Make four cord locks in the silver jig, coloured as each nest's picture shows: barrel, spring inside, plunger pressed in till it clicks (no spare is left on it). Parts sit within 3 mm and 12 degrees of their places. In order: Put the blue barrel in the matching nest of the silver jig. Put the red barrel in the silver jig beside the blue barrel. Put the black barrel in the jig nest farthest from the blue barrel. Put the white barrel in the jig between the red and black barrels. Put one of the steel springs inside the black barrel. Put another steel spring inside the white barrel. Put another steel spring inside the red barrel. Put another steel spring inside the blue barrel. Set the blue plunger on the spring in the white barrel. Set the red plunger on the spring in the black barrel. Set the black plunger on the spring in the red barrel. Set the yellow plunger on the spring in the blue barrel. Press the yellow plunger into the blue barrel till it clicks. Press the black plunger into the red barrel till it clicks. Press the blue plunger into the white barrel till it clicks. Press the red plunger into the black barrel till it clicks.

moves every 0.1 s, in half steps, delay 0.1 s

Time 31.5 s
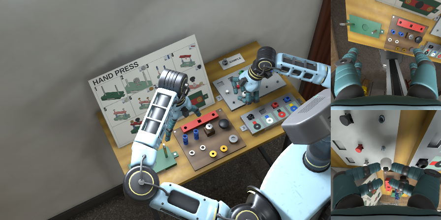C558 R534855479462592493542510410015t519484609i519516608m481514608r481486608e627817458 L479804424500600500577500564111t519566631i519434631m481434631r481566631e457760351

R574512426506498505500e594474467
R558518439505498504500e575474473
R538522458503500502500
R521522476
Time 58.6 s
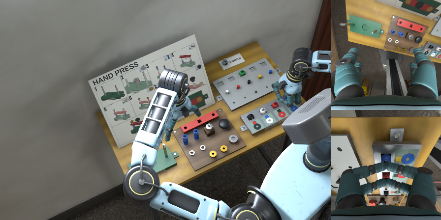C558 R575859475481598491543500410000t519494610i519508610m481506608r481494608e657793453 L479804424500600500577500564111t519566631i519434631m481434631r481566631e457760352

hold
R500500497t500501499i500497498m500498499r500502499
Rt500500499i500501500m500499500r500499500
Rt500498500i500502500m500502500r500498500
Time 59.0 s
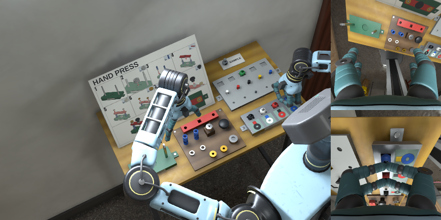C558 R575859475481598491543500410000t519493610i519508610m481506608r481494608e657793453 L479804424500600500577500564111t519566631i519434631m481434631r481566631e457760352

Rt500495500i500505500m500505500r500496500
R501490498t500488500i500511500m500511500r500489500
R500482500m500510500
R495476516499500502500i500507499m500508500
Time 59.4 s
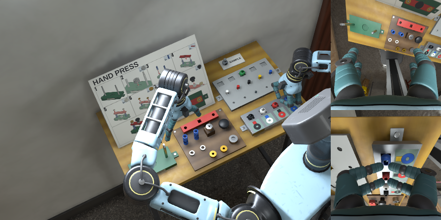C558 R575859475481598491543500410012t519486610i519514610m481512609r481488609e657793453 L479804424500600500577500564111t519566631i519434631m481434631r481566631e457760352

R487476536498500503500
R479484562497500508500
R472492580496500512500
R467500596494500513500
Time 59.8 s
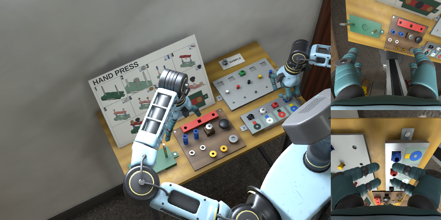C558 R573855482479597490543500410021t519481609i519519609m481518609r481482609e654796454 L479804424500600500577500564111t519566631i519434631m481434631r481566631e457760352

R465504602494500513500
R465508602494500513500
R467510594496500515500
R473520573497500510500
